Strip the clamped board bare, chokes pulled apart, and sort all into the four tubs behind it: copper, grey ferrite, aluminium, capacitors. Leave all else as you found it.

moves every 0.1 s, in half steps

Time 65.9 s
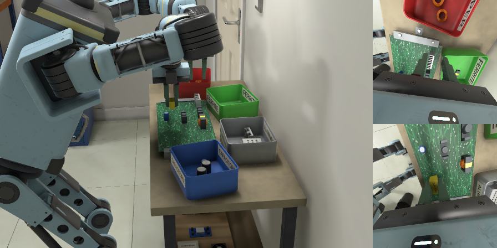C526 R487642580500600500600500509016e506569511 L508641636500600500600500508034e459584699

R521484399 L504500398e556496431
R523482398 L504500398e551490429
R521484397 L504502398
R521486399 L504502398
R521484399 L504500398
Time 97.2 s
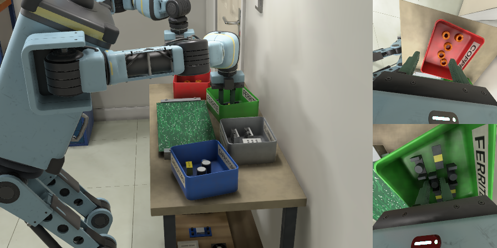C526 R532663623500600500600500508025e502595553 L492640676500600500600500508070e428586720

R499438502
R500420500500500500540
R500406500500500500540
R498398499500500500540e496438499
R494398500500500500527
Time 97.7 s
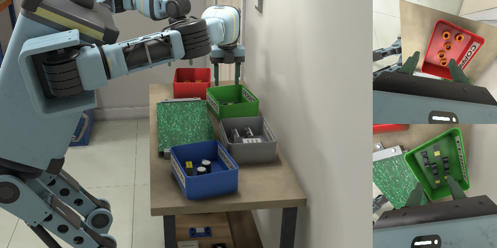C526 R532638623501600500600499508065e502582552 L492640676500600500600500508070e428586720

R475426498
R450474497
R444512495
R455524497
R473520499
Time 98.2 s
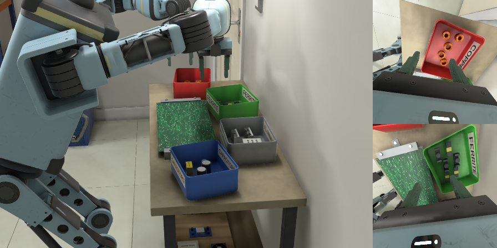C526 R520635622501600500600499508070e503576547 L491640676500600500600500508070e428586720

R489510500
hold
hold
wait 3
R502500501
hold
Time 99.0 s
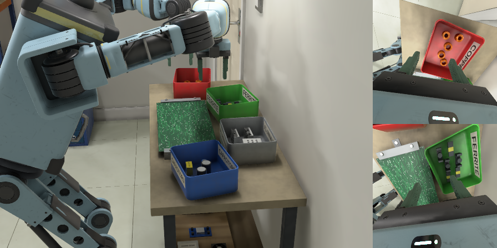C526 R520635622500600500600500508070e503576547 L491640676500600500600500508070e428586720

hold
hold
hold
hold
hold
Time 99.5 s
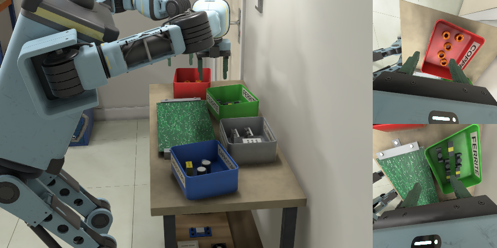C526 R520636622500600500600500508070e503576547 L491640676500600500600500508070e428586720

hold
hold
hold
hold
hold
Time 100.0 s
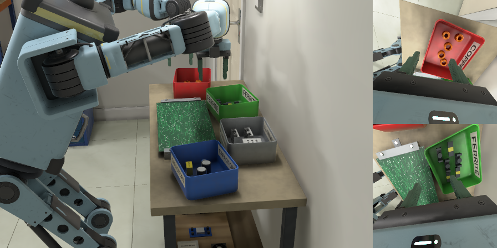C526 R520636622500600500600500508070e503576547 L491640676500600500600500508070e428586720

done
